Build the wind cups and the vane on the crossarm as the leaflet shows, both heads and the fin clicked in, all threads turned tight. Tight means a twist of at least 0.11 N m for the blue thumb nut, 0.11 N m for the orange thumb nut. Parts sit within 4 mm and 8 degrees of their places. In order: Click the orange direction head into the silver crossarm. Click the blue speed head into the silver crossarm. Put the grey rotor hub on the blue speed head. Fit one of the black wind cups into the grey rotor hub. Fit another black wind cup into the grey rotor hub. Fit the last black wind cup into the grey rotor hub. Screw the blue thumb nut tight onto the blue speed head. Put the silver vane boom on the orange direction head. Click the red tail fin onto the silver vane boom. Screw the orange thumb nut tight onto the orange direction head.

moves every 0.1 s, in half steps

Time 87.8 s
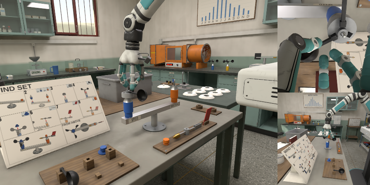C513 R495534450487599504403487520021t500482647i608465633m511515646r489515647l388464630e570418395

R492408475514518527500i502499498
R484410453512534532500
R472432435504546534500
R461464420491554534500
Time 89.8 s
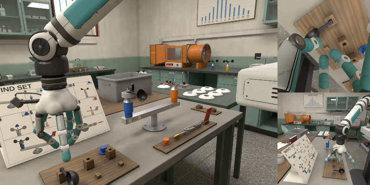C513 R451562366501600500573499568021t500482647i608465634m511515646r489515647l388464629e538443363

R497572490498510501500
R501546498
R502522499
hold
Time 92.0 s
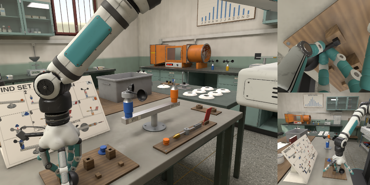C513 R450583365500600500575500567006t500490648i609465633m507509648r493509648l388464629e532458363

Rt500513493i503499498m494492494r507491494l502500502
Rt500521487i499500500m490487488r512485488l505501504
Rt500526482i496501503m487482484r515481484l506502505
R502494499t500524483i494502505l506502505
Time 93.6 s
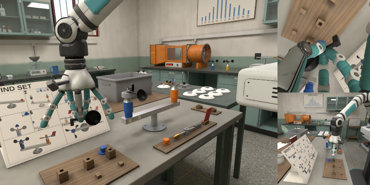C513 R460549386499600500461500592002t500492647i598468641m506508647r494508647l410471645e546432372

R528468552502408499500i496501502
R528470552500408500500
R526470553500408500500
R526470553502408499500i497501501
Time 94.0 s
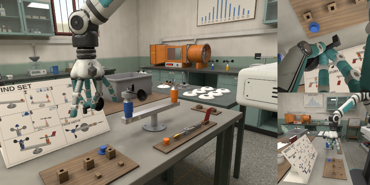C513 R465542398499600500411499545002t500492647i594469643m506508647r494508647l411471645e551427376

R526468553502408499500
R526468551502408499500i496501502
R526468551502406499500
R528470552502406499500
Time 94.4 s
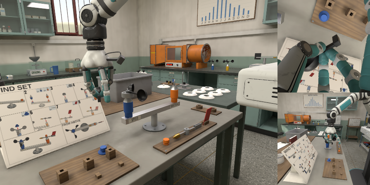C513 R470536410499600500403499475002t500492647i590470645m506508647r494508647l411471645e556424380

R528468552500408500500
R526468553500408500500
R526470553502408499500
R526472553502408499500
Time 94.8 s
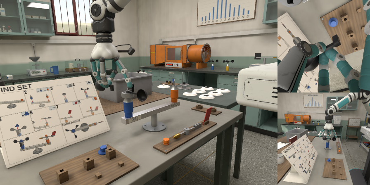C513 R476529422499600500442499419002t500492647i590471645m506508647r494508647l411471645e560421384

R526478551502408499500
R526486551502410499500
R525500547502416499500
R522522537500430500500t501524483m488484487r513480483
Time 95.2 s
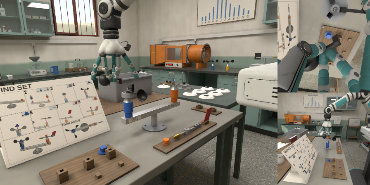C513 R481527433500600500506500400002t500492647i590471645m506508647r494508647l411471645e562421388

R516538526500452500500
R508540514502476499500
R505530503502492499500
R504514499
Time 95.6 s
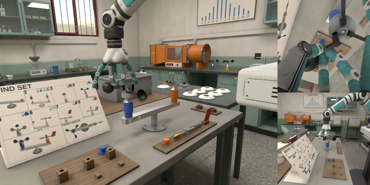C513 R482535436500600500529500404002t500492647i590471645m506508647r494508647l411471645e560424391

R502500499501500502500
hold
hold
R506498498506498506500
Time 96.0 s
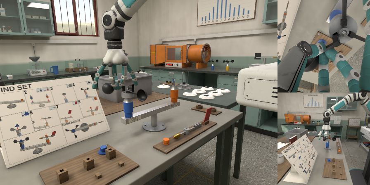C513 R482536436500600500529501404002t500492647i590471645m506508647r494508647l411471645e560424391

R510500497514494510500
R509502495511496507500
R505504496
R501506498
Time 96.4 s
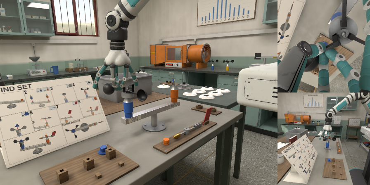C513 R483536436494600507531508405002t500492647i590471645m506508647r494508647l411471645e563421389

R501506498
R503504497496496499500
R504502499491494498500
R501502504486500496500
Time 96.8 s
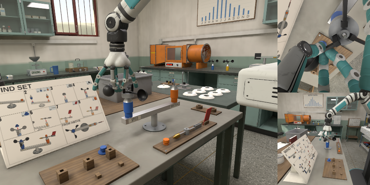C513 R483538435495600503533505406002t500492647i590471645m506508647r494508647l411471645e562422390

R500506508482506495500t501523484r514479483
R500512508486506496500t501523484
R501512504493504498500t501524483
R502506501
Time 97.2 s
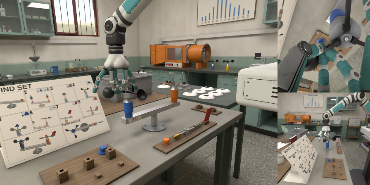C513 R482540437498600494530495405002t500492647i590471645m506508647r494508647l411471645e559427394

Rt501524483m489485488r514479482
R504498499t501523483
Rt501523483
Rt501523483
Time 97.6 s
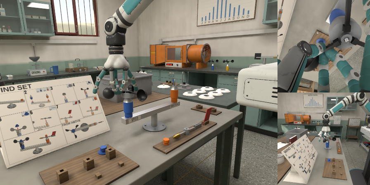C513 R482541437498600494530494405002t500492647i590471645m506508647r494508647l411471645e559427394

Rt501519487m491488490r511482486
Rt500508496m496495497r504493496
Rt500499500m501500500r499500500
hold
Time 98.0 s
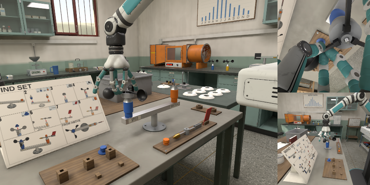C513 R482541437498600494530494405005t500491647i590471645m507509647r494509648l411471645e559427394

Rt500500499m500500499r500500499
Rt500500499m500501499r500500499
Rt500498499m501502499r499502499
Rt500494499i507498496m503504499r497504499l493498497
